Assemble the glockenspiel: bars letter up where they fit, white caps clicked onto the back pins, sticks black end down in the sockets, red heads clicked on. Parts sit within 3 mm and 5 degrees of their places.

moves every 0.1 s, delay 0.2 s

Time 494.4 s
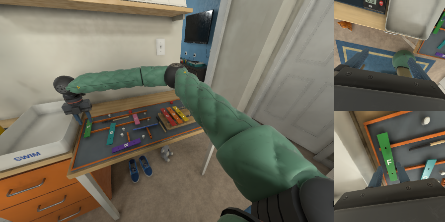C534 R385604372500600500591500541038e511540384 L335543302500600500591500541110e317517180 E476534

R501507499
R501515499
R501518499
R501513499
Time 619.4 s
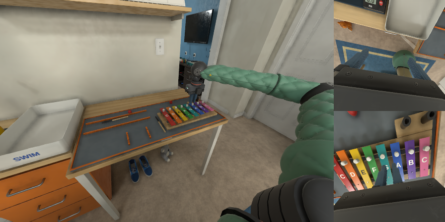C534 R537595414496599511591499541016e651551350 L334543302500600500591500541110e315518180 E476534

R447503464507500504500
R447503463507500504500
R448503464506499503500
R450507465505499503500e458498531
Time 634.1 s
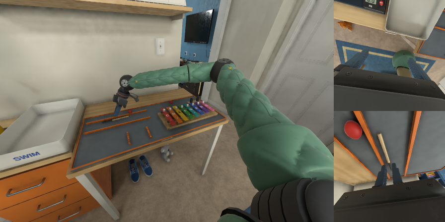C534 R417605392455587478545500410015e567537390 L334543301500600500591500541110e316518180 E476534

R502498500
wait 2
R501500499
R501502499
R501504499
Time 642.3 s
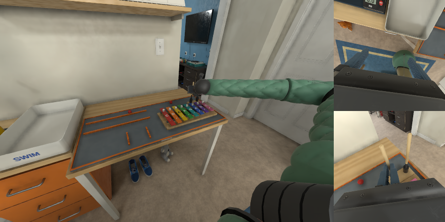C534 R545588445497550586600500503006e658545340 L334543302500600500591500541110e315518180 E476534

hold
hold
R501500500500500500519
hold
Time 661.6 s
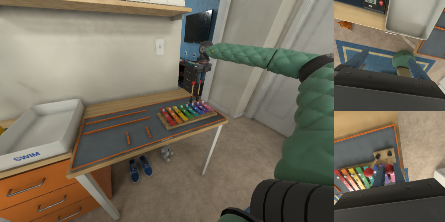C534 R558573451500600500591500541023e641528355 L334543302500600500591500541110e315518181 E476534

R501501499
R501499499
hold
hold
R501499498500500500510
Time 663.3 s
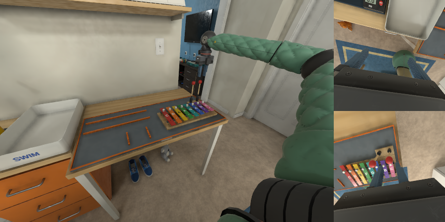C534 R559559449500600500591500541033e640523354 L334543302500600500591500541110e315518180 E476534

R515479468e515500485
R512487473
R507495484
R503498494
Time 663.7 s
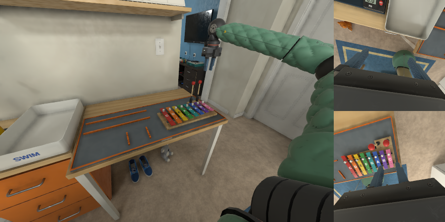C534 R564548438499600500591500541033e647523348 L334543302500600500591500541110e315518180 E476534

R500499498
hold
hold
hold
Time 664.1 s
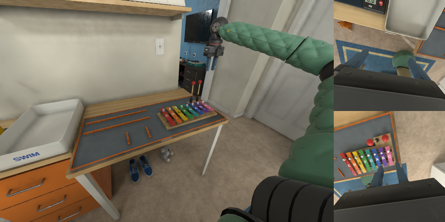C534 R566547435500600500591500541033e649524345 L334543302500600500591500541110e315518180 E476534

hold
R501498499
hold
R501498498
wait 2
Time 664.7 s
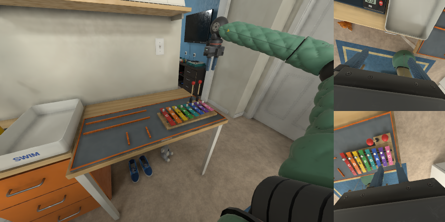C534 R566547435500600500591500541033e649524345 L334543302500600500591500541110e315518180 E476534

hold
hold
hold
hold
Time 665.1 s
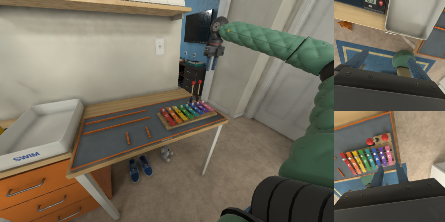C534 R566547435500600500591500541033e649525345 L334543302500600500591500541110e315518180 E476534

hold
hold
hold
hold
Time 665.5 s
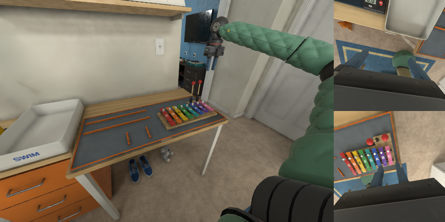C534 R566547435500600500591500541033e649525345 L334543302500600500591500541110e315518180 E476534

done
